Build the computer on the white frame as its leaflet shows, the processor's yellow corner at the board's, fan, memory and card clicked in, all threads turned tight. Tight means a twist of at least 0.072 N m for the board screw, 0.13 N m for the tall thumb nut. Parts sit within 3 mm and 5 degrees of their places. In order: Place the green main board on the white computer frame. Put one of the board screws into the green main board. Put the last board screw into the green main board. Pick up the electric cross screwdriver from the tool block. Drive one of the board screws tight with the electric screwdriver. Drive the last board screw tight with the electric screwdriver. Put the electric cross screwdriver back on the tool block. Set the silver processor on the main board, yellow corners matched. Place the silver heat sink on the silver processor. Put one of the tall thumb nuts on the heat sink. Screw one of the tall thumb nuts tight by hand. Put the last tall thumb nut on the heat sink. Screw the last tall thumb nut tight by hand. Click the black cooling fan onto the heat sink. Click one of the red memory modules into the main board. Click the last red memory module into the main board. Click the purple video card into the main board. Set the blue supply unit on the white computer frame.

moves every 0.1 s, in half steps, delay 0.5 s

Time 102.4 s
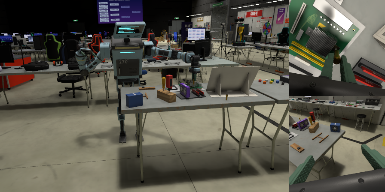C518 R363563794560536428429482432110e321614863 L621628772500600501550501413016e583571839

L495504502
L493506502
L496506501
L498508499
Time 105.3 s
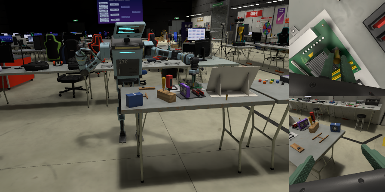C518 R363563794560536428429482432110e321614863 L620632772500600500414500449016e583572840

L500506500500604500500
L500506500500602500500
L500506500501602498500
L500506500501604498500
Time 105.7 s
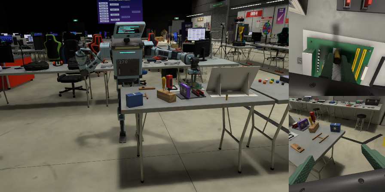C518 R363563794560536428429482432110e321614863 L620632772500600500401500513016e583572839

L500506500500604500500
L500506500502602501500
L500506500500602500500
L500506500500604500500
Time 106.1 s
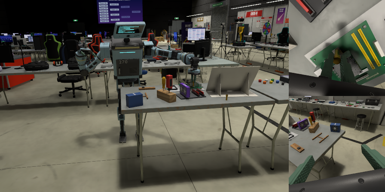C518 R363563794560536428429482432110e321614863 L620632772500600500446500584016e583572840

L500506500501604498500
L500506500501604498500
L500506500500596500500
L500506500502560501500
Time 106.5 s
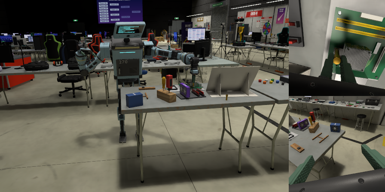C518 R363563794560536428429482432110e321614863 L620632772500600500510500600016e583572840

hold
hold
hold
L500506500500502500510
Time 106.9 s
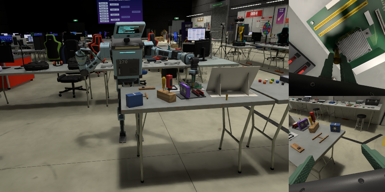C518 R363563794560536428429482432110e321614863 L620632772500600500578500562016e583572840

L501506498500502500509
hold
L500500500
L499498502500474500500
L499498502500430500500
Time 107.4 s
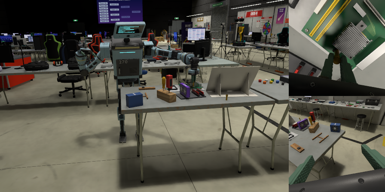C518 R363563794560536428429482432110e321614863 L620632772500600500581500559017e583572840

L500500500500402500500
L500500500500394500500e501494496
L500500500500390500500
L500498500500390500500
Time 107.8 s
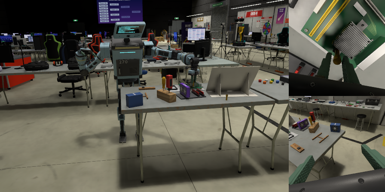C518 R363563794560536428429482432110e321614863 L620633772500600500580500560025e583572840

L500500500500390500500
L500500500500390500500
L500500500500390500500
L500500500500390500500
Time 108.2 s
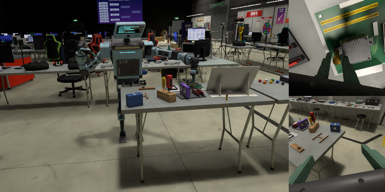C518 R363563794560536428429482432110e321614863 L620632772500600500509500600025e583571840

L500500500500390500500
L500500500500392500500
L500500500498390499500
L500500500498390499500
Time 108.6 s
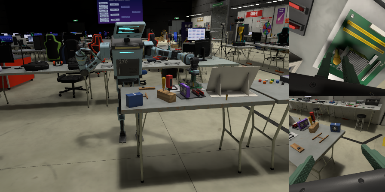C518 R363563794560536428429482432110e321614863 L620632772500600501441500581025e583572839

L502498501500392500500
L500500500500392500500
L500500500500390500500
L500500500500390500500
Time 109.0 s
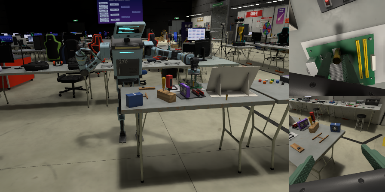C518 R363563794560536428429482432110e321614863 L620632772500600500400500500025e583572840

L500500500500392500500
L500500500500390500500
L500500500500390500500
L500498500500390500500
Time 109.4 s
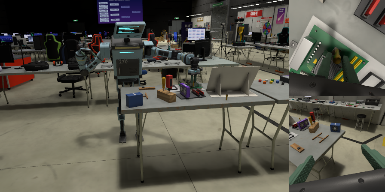C518 R363563794560536428429482432110e321614863 L620632772500600500425500434025e583573840

L500498500500392500500e501494498
L500500500500390500500
L500500500500390500500
L500500500500390500500
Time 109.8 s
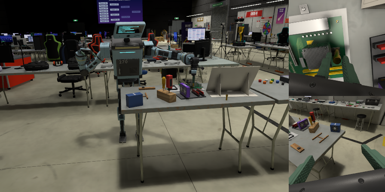C518 R363563794560536428429482432110e321614863 L620632772500600500498500400025e583573840

L500500500500390500500
L500500500500390500500
L500500500500416500500
L500500500500460500500
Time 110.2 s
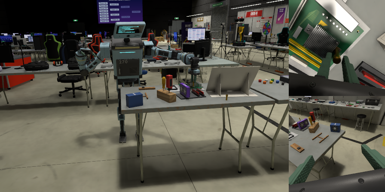C518 R363563794560536428429482432110e321614863 L620632772500600501572500431025e583572839

L500500500500490500500
hold
hold
L500500500500500500475
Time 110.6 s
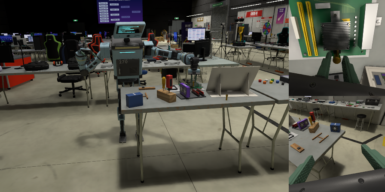C518 R363563794560536428429482432110e321614863 L620632772500600501600500510025e583573839

hold
hold
hold
L500500500500526500500
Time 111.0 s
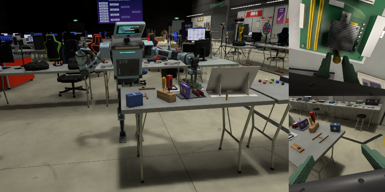C518 R363563794560536428429482432110e321614863 L620632772500600501599500514025e583573839

L500500500500570500500
L500500500500598500500
L500500500500608500500
L500500500500610500500
